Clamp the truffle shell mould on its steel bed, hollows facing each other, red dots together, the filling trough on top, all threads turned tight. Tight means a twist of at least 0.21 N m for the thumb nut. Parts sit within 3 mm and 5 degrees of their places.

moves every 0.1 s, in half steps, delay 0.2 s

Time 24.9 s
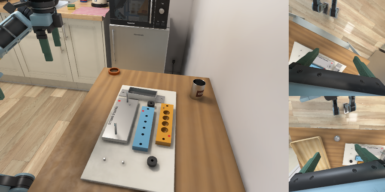C537 R436555296500600500485500599110e420538231 L425570393499600500486500599110e388551450

hold
B505500496
B518501485
B534502471
B545502462
B548502460
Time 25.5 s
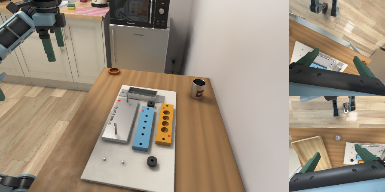C537 R441555293501600500490500599110e423538228 L435570390500600500490500600110e401551448

B541502466
B527501477
B510500491
hold
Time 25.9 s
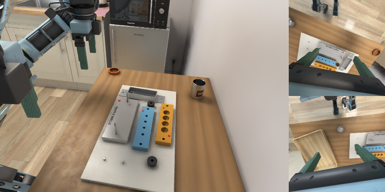C537 R457555285499600500500500600110e430538223 L461571382498600500500500600110e431551444

hold
hold
hold
hold
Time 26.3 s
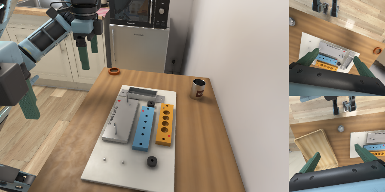C537 R455555285500600500500500600110e430538222 L459570382499600500500500600110e431551443

hold
L500500500500498500460
L513510498500492500460
L530520496500482500466
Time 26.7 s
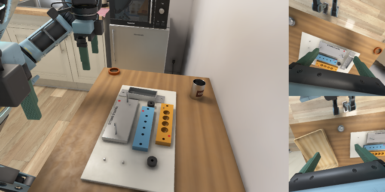C537 R455555285500600500500500600110e430538222 L459570382499600500500500600100e431551443

L552534494500466500500
L571546491500454500500
L582554490500448500500
L584556489500444500500
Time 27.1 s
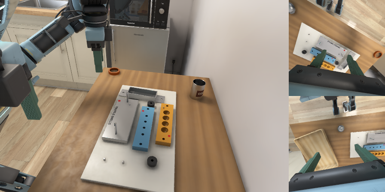C537 R456555285500600500500500600110e430538222 L468576380499600500481500598066e434552442

L586558489501442498500e529512473
L586558489499444498500e530510469
L586556489499444498500
L586558489500444500500
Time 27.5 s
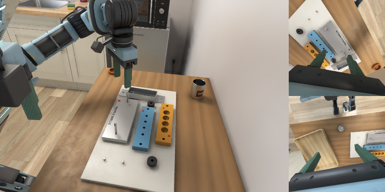C537 R456555285500600500500500600110e430538222 L489590378499600500438499578066e442556435

L588558490500442500500
L589558488499444498500
L586560489499446498500e537520444
L580560490501452498500
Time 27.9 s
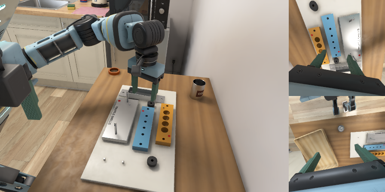C537 R456555285500600500500500600110e430538222 L508603375499600500411499545066e450562424

L567558490501464498500
L554554493500478500500
L537542496500488500500
L520528497
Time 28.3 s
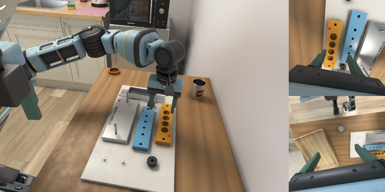C537 R456555285500600500500500600110e430538222 L521615373499600500402499520066e456566415

L506512500499500498500
L502502501
hold
hold
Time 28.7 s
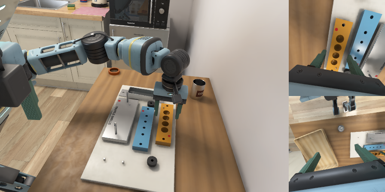C537 R456555285500600500500500600110e430538222 L525620373499600499402499517066e458570410

hold
L500500500
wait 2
L500506500
L500516500
L499528502502500501500
L499538504
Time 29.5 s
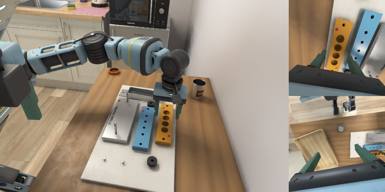C537 R456555285500600500500500600110e430538222 L525621373499600499402500517066e458570410

L499536502
L500528500
L498520499
L500514500
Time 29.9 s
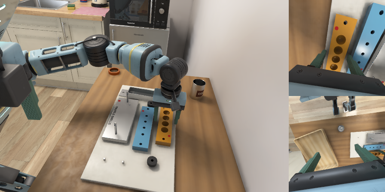C537 R456555285500600500500500600110e430538222 L525628373499600500402499517066e458574411

hold
hold
L500500500500500500477
hold
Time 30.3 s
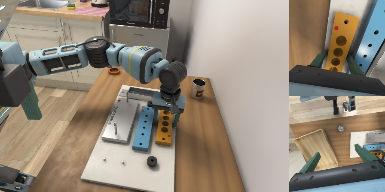C537 R456555285500600500500500600110e430538222 L525631373499600500402499517066e459576412

hold
hold
hold
hold
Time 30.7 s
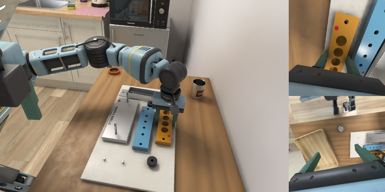C537 R456555285500600500500500600110e430538222 L525631373499600500402499517052e459576412

L500482500
L498462499e497476497
L496432499500502500500e494460492
L494412500500510500500
L485414500500532500500
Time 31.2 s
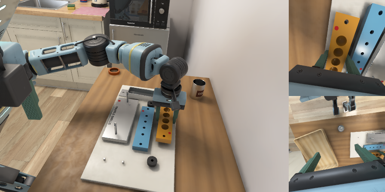C537 R456555285500600500500500600110e430538222 L525625373499600500402499518052e458573412

L475434501500556500500
L468464503500568500500
L465488505500572500500e483492537
L465500505500574500500e486496535
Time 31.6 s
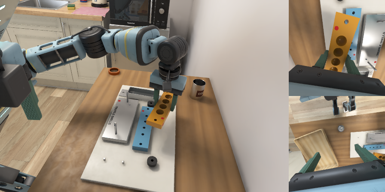C537 R456555285500600500500500600110e430538222 L521609373499600500411499546052e456565412

L465500505500574500500e486500535
L464500502500574500500e489506532
L464500502499574502500e487506530
L465500505499574502500e488504528
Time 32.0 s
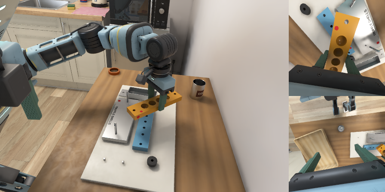C537 R456555285500600500500500600110e430538222 L512609374500600500457500590052e453565422

L468498503500574500500e486502527
L466500503500574500500
L464500502500574500500
L465498505500574500500
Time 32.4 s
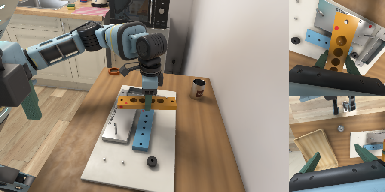C537 R456555285500600500500500600110e430538222 L505609375499600500506500600052e451566427

L465500505500572500500e488502521
L466500503500574500500
L466500503500574500500
L466498503500574500500
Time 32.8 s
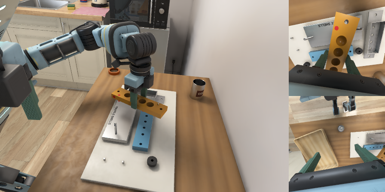C537 R456555285500600500500500600110e430538222 L497609376499600500564501577052e447568434

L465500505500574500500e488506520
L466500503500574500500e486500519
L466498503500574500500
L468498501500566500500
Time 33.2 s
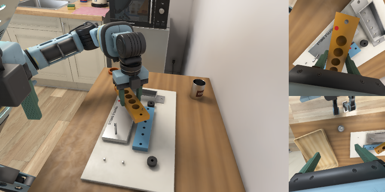C537 R456555285500600500500500600110e430538222 L490609377499600500593501537052e445569437

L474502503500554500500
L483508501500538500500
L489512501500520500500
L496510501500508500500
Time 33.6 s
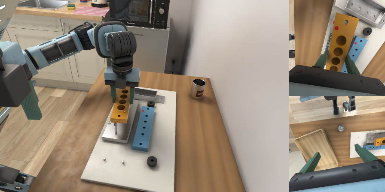C537 R456555285500600500500500600110e430538222 L484609378499600499600501491052e443571440

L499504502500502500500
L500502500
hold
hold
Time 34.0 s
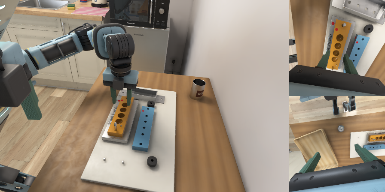C537 R456555285500600500500500600110e430538222 L483611378499600499599501485043e443572442

hold
L510500495500500500521
L524500488
L544504477
L561508469
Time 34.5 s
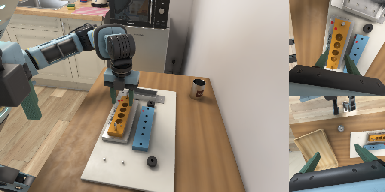C537 R456555285500600500500500600110e430538222 L484611377499600499599501485059e443572441

L570518466502500501500
L568530467
L553540474e527512456
L536542483e516512473
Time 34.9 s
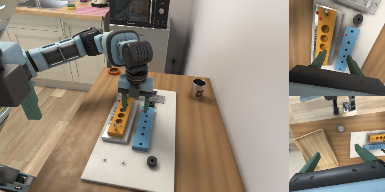C537 R456555285500600500500500600110e430538222 L497614370498600500599502485064e450573431

L521532491
L512522495
L505512497
hold
